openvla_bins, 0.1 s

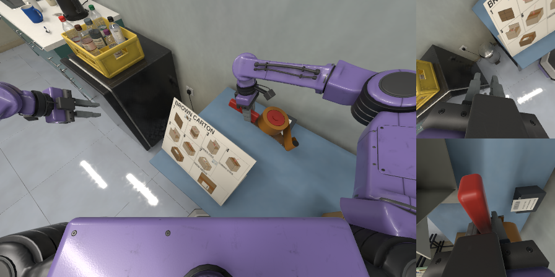R 171 -96 651, 26 62 74, 53 -73 42, 26. L -396 -99 549, 42 -5 91, 12 99 0, 24. Base. Head 0 60. Camera 756, 0 -50 -87

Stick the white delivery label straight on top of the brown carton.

128 128 128 128 128 128 32 128 128 128 128 128 128 66 130 128 133 128 128
